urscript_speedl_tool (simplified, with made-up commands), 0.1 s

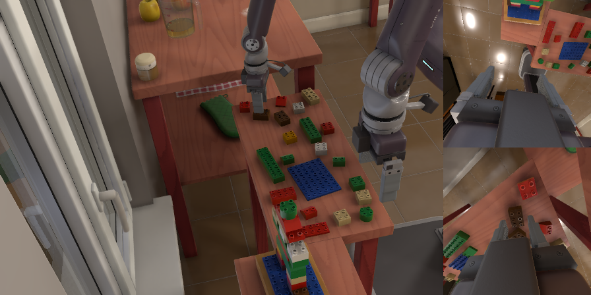R 4 948 1273, 1 100 -1, 24 0 97, 45. L 203 699 687, 0 100 0, -15 0 99, 94. Base. Camera 1759, -8 65 75, 99 12 0

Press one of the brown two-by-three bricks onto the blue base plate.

right: speedl(in_tool([0.002, 0.002, 0.010, 0.00, 0.00, 0.00]), a=5)
right: rq_move(133)
left: speedl(in_tool([0.000, 0.000, 0.000, 0.00, 0.00, 0.00]), a=5)
left: rq_move(0)
set_base([0.000, 0.000, 0.00])
